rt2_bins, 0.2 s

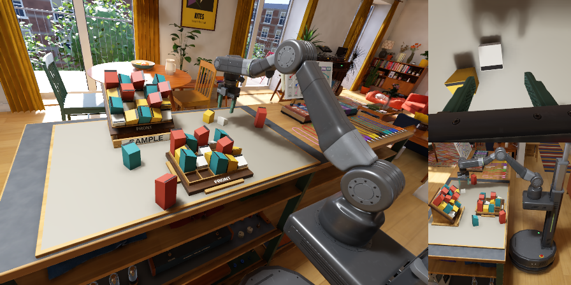R 765 26 118, 0 0 -100, -95 -32 0, 72. Base. Camera -74 625 515, 71 -48 -51, -48 -87 14

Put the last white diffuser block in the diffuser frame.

0 140 121 113 127 128 131 88 128 128 128
